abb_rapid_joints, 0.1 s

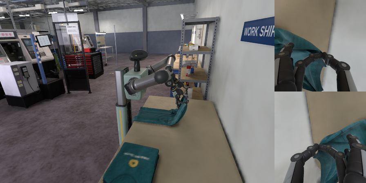R joints 120 32 -102 132 -84 -18 12, 533 -125 242, 65 -2 -76, -76 2 -65, 0, tips 0 -12 145, 23 78 145, 0 2 141, -23 78 145. L joints 120 28 -102 130 -82 -18 11, 537 96 239, 64 -1 -77, 77 -1 64, 0, tips 0 11 144, 23 -78 145, 0 -1 141, -23 -86 142. Torso joints 680. Base. Camera 469 -1366 822, -27 89 -36, 96 28 -3
T_ROB_R: MoveAbsJ [120.2,31.6,-102.3,132.2,-83.8,-18.3,11.9], vmax, fine, tool0;
T_ROB_R: g_MoveTo 0.0;
T_ROB_R: Set_thumb [0.0,-12.0,144.6];
T_ROB_R: Set_index [23.0,78.1,145.0];
T_ROB_R: Set_middle [0.0,1.7,141.2];
T_ROB_R: Set_ring [-23.0,78.0,144.8];
T_ROB_L: MoveAbsJ [119.6,28.0,-102.2,129.5,-81.8,-18.3,10.6], vmax, fine, tool0;
T_ROB_L: g_MoveTo 0.0;
T_ROB_L: Set_thumb [0.0,11.5,143.9];
T_ROB_L: Set_index [23.0,-78.1,145.1];
T_ROB_L: Set_middle [0.0,-1.4,140.9];
T_ROB_L: Set_ring [-23.0,-85.9,142.0];
Set_torso [680.3];
Set_base [0.0,0.0,0.0];

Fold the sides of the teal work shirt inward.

T_ROB_R: MoveAbsJ [120.1,31.7,-103.2,130.7,-82.5,-17.7,10.0], vmax, fine, tool0;
T_ROB_R: Set_thumb [0.0,17.3,126.4];
T_ROB_R: Set_index [23.0,78.0,145.1];
T_ROB_R: Set_middle [0.0,-28.9,118.1];
T_ROB_L: MoveAbsJ [118.8,28.2,-102.4,128.0,-80.9,-17.8,8.7], vmax, fine, tool0;
T_ROB_L: Set_thumb [0.0,-16.2,126.8];
T_ROB_L: Set_index [23.0,-78.0,144.4];
T_ROB_L: Set_middle [0.0,28.4,119.7];
Set_base [0.1,0.0,0.0];
